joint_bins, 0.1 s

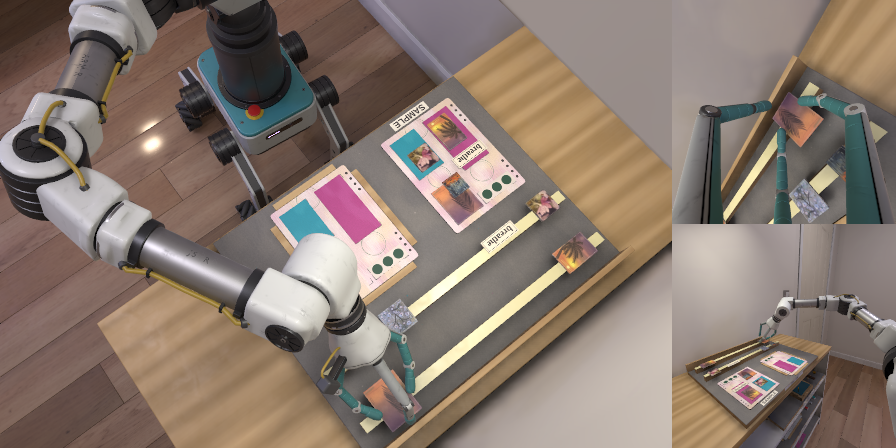R joints 136 38 -114 76 -92 53 36, 888 -181 63, 64 6 -76, -76 -8 -64, 50, tips 0 -28 199, 31 12 199, -30 12 199. Torso joints 114. Base. Camera 861 -271 997, -27 16 -95, 52 85 0

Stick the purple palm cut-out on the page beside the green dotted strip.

131 129 129 130 129 131 129 52 128 128 128 128 128 128 128 128 128 128 128 128 128
